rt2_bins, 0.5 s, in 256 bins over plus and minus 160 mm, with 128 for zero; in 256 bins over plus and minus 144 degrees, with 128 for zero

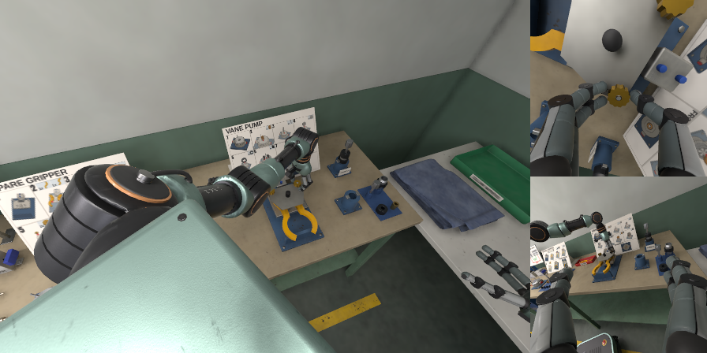R 600 -177 1147, 16 97 -16, 92 -21 -33, 126, tips 0 -75 146, 12 74 147, -12 74 147. L 597 367 969, 1 0 -100, 2 100 0, 31, tips 0 24 146, 12 -24 147, -12 -24 147. Base. Head 46 51. Camera 109 55 1701, 44 45 -77, 72 -70 0

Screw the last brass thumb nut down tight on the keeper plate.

0 128 128 128 128 128 128 0 128 128 128 128 128 128 128 128 128 129 128 128 128 128 116 219 128 122 126 128 135 127 128 135 127 128 128 128 128 128
